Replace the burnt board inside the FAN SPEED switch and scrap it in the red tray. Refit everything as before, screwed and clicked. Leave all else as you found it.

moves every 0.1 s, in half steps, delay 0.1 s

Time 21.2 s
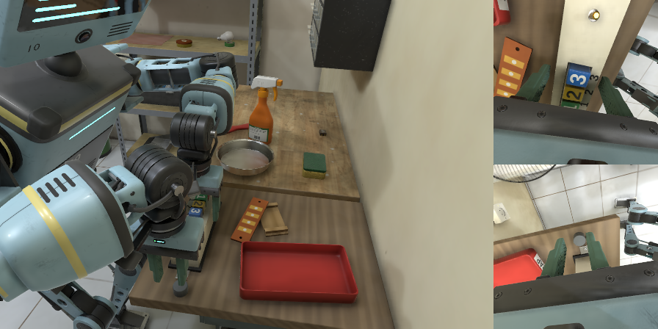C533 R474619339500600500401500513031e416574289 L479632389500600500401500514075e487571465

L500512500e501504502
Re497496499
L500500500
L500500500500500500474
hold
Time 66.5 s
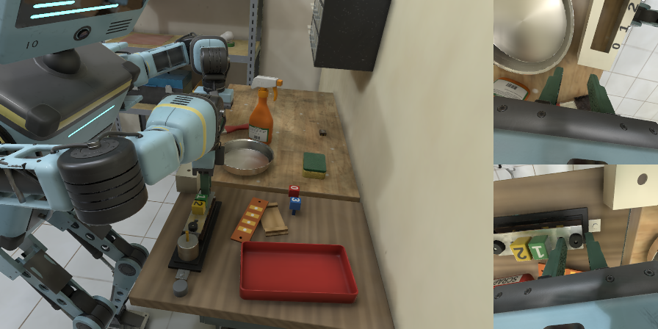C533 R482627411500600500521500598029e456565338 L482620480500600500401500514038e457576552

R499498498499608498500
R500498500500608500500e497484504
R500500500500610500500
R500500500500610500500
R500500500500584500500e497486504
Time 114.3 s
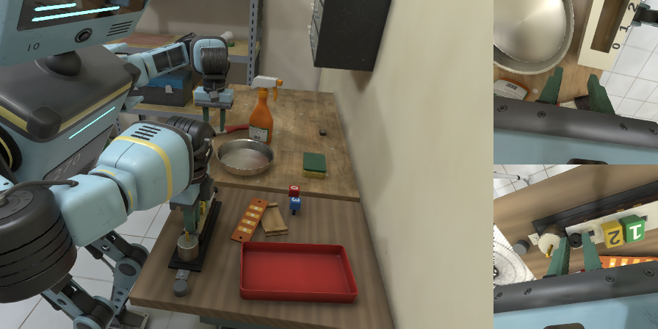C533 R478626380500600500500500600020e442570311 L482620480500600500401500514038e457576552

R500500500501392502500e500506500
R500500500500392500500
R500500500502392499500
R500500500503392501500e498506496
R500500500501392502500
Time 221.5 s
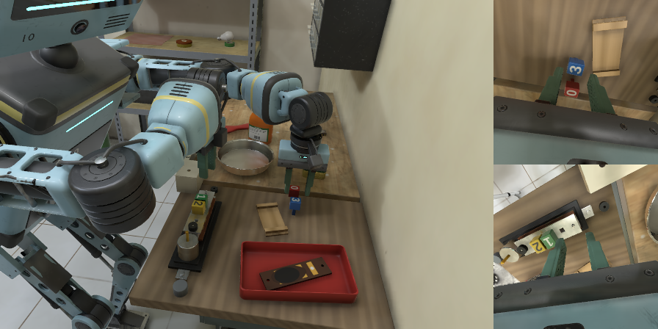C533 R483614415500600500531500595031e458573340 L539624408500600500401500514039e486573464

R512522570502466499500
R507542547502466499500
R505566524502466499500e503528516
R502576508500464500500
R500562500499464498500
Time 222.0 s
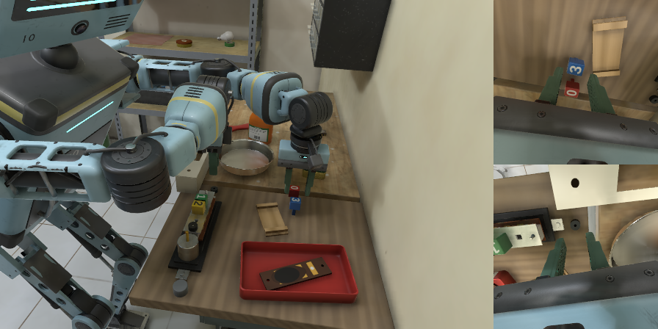C533 R485625429500600500498500600031e461577356 L539624408500600500401500514039e486573464

R497540499502460499500
R499518498502442499500
R500506500500426500500
R500500500500420500500
R500500500500418500500e500494500
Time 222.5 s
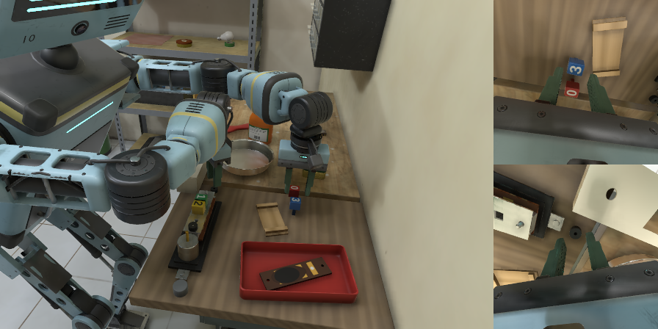C533 R485632429500600501440499580031e461583355 L539624408500600500401500514039e486573464

R500500500500418500500
R500498500500418500500
R500500500501418502500
R500500500500428500500
R500500500500460500500
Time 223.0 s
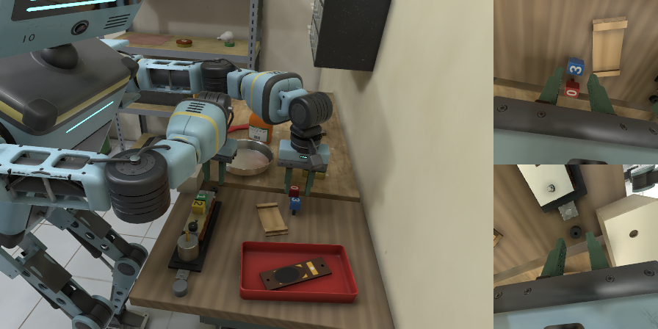C533 R485632429499600501403499524031e461582355 L539624408500600500401500514039e486573464

R500500500500488500500
hold
hold
R500512500e500498500
R499524498
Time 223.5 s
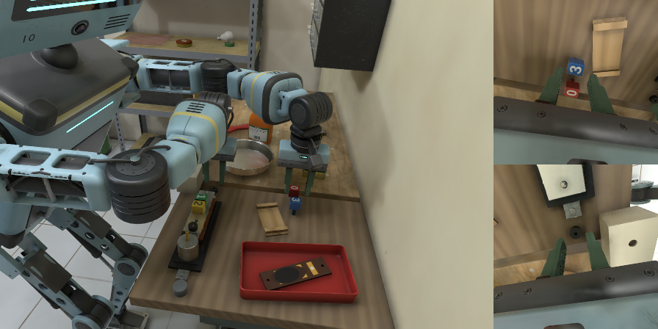C533 R485633429499600501401499512031e461582356 L539624408500600500401500514039e486573464

R499530498497500499500
R500528500
R500518500
R500508500
hold
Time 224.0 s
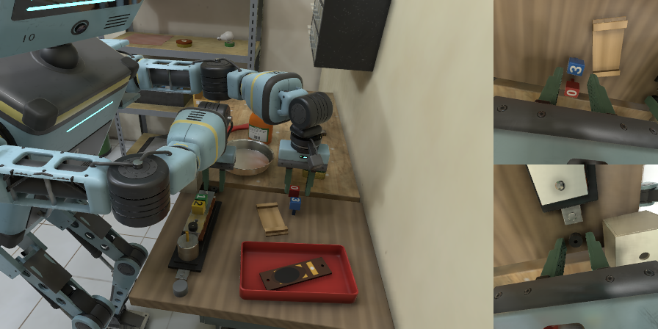C533 R485639429500600500401500512031e461585356 L539624408500600500401500514039e486573464

R500502500
R500500500500502500484
hold
hold
hold
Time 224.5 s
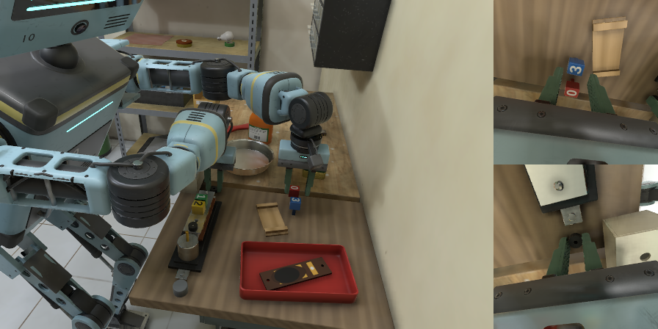C533 R485639429500600500401500513020e461585356 L539624408500600500401500514039e486573464

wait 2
R500486500
R500466500
R500440500
R499424498
R497424490
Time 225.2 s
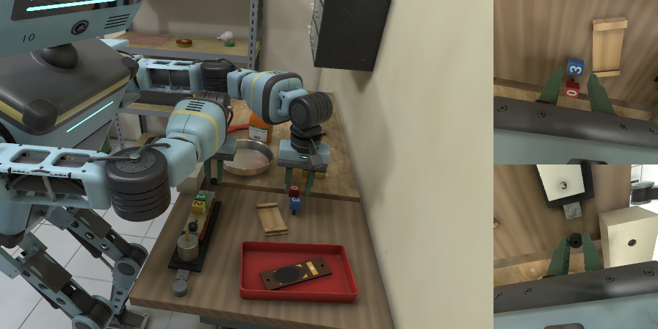C533 R485630429500600500401500513020e461582356 L539624408500600500401500514039e486573464

R495438476e496462478
R491460453
R488480435
R487502433
R489516445
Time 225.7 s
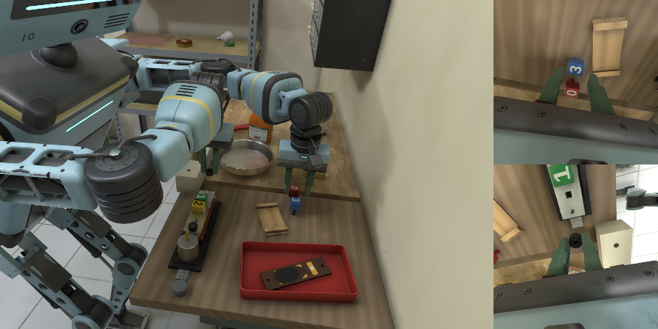C533 R483618416500600500401500513020e459575343 L539624408500600500401500514039e486573464

R493528468
R496530487
R498520496
hold
hold
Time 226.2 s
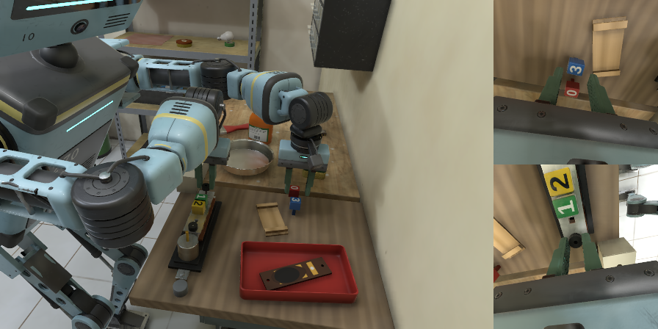C533 R482624411500600500401500513020e458578339 L539624408500600500401500514039e486573464

hold
R500502500
R500506500
R500508500
R500510500
R500510500
R500508500
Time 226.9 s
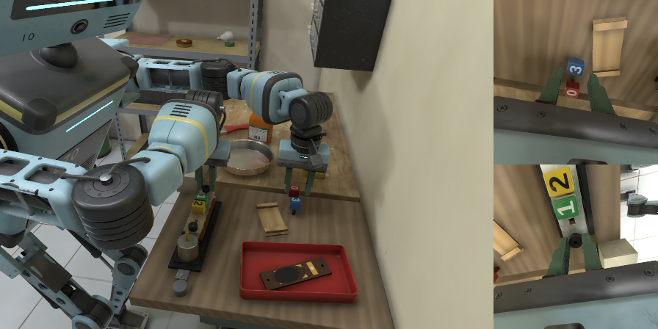C533 R482626411500600500401500513020e458580338 L539624408500600500401500514039e486573464

R500508500
R500510500
R500510500
hold
R500500500
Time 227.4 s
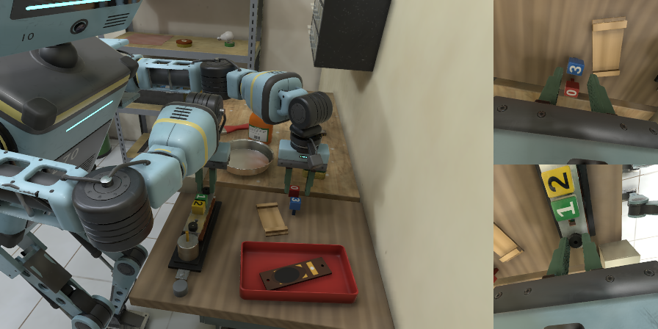C533 R482626411500600500401500513020e458580338 L539624408500600500401500514039e486573464

hold
hold
hold
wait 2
R500500500500540500500
R498500501500582500500
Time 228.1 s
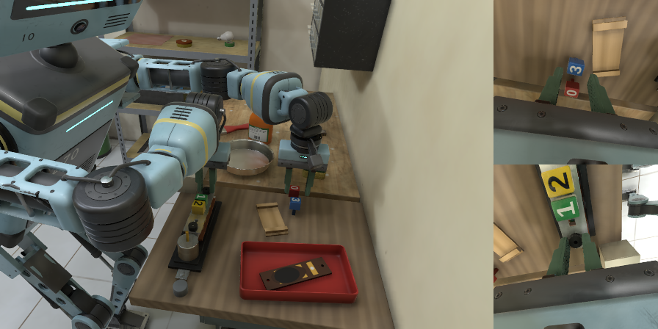C533 R482626411500600500401500517020e458580338 L539624408500600500401500514039e486573464

R498500501500596500500
R498500501500598500500e499498498
R500500500500598500500
R500500500500598500500
R500500500499598498500
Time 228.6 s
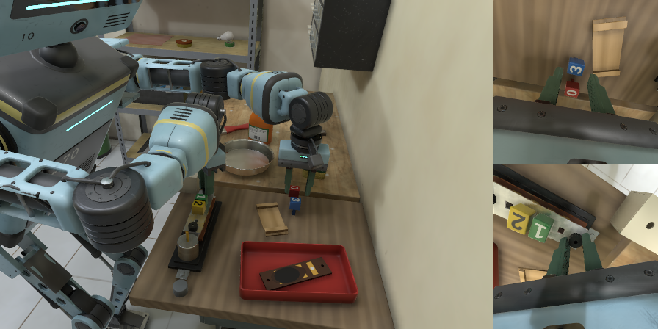C533 R482626411500600500462500592020e457581338 L539624408500600500401500514039e486573464

R498500501499598498500e500496500
R498502501500598500500
R498502501500596500500
R498502501500596500500e501498502
R498502501500598500500
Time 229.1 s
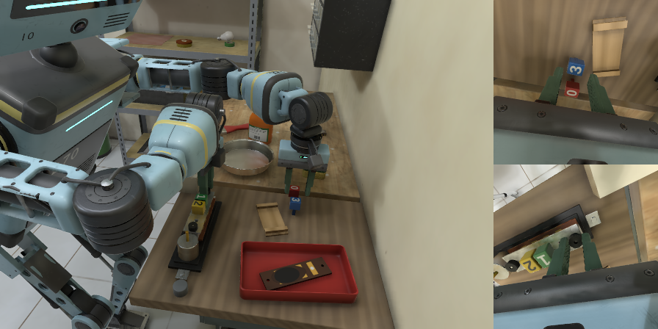C533 R482626411500600500543500590020e457581338 L539624408500600500401500514039e486573464

R498502501500598500500
R498502501500598500500
R498502501500598500500e500498500
R498502501500590500500
R498502501500556500500
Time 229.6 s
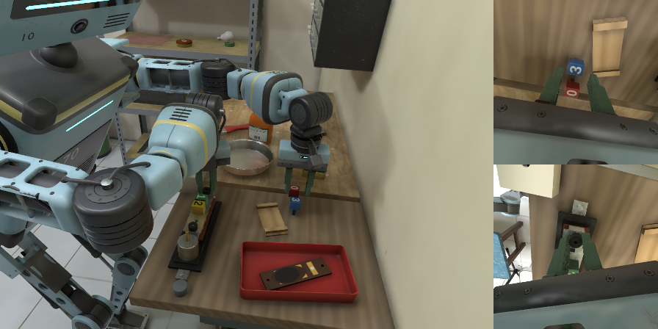C533 R482627411500600500598500521020e457581338 L539624408500600500401500514039e486573464

R498502501500520500500
hold
hold
R498502501500500500510
R498502501500500500509
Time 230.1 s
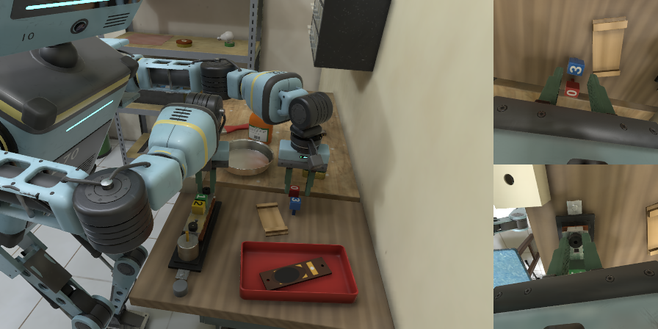C533 R482627411500600500600500503027e457581338 L539624408500600500401500514039e486573464

R500500500
hold
R502500499500492500500
R502500499500454500500
R500500500501412502500
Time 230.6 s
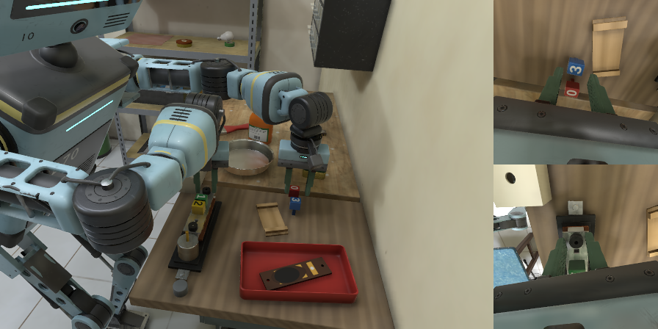C533 R482627411500600500599500510029e457581338 L539624408500600500401500514039e486573464

R500500500501394502500e500496500
R500500500500392500500
R500500500500392500500
R500500500500392500500
R500500500500392500500e501496502
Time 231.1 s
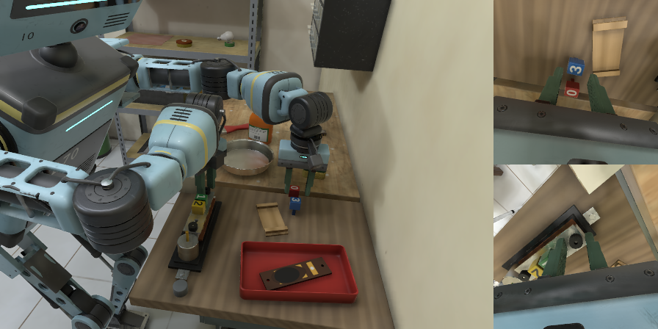C533 R482627411500600500546500589029e457581338 L539624408500600500401500514039e486573464

R500500500500392500500
R500500500500392500500
R500500500501392502500
R500500500501392502500e500496500
R500500500500392500500
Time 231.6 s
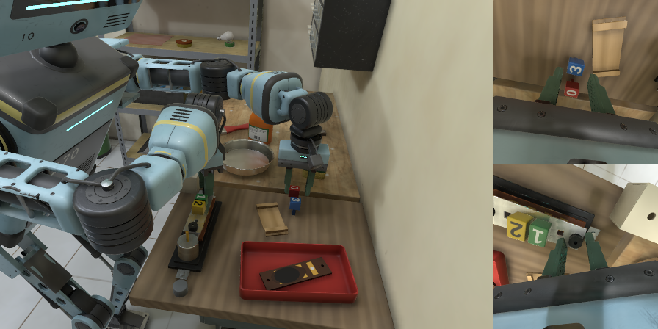C533 R482627411500600500439500579029e457581338 L539624408500600500401500514039e486573464

R500500500500392500500
R500500500500390500500
R500500500500390500500e500496500
R500500500500392500500
R500498500500392500500
